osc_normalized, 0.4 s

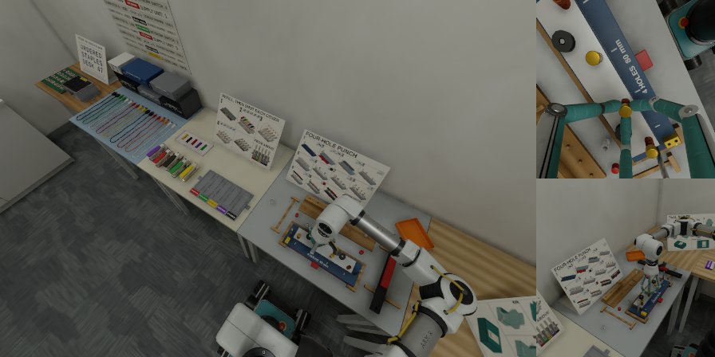R 421 1 84, 0 0 -100, -49 87 0, 12, tips 0 -12 198, 10 6 198, -11 7 199. Base. Camera 93 32 1044, 45 29 -85, 54 -84 0

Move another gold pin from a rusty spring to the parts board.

[-0.002, -0.005, 0.104, 0.000, 0.000, 0.000, 1.00, 0.000, 0.016, -0.007, -0.007, -0.011, -0.006, 0.007, -0.007, -0.009, 0.000, 0.000, 0.000]
